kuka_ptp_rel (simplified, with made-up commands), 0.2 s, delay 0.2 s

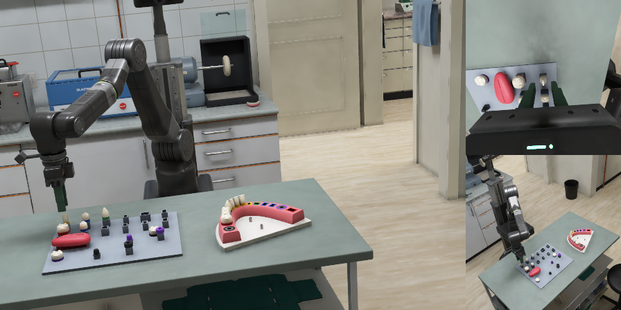R joints 25 40 62 0 78 63, 561 -307 967, 0 1 -100, -100 -3 0, 32. Torso joints 377. Base. Camera 2191 44 1567, -95 7 -30, 10 99 -8

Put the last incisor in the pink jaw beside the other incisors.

PTP_REL {A1 0.04, A2 0.06, A3 -0.02, A4 0.00, A5 -0.04, A6 -0.04}
